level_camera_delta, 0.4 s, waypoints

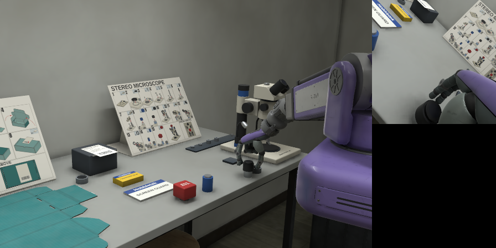R 231 481 1372, 0 100 0, -85 0 53, 50, tips 15 15 122, 24 79 123, 6 80 123, -8 31 78, -18 32 70. Base. Camera 530, 1 24 97, 100 -3 0

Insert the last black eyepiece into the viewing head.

R500503500500500500487t500504500i500490501m500491500r500499499l500500501 B500500500
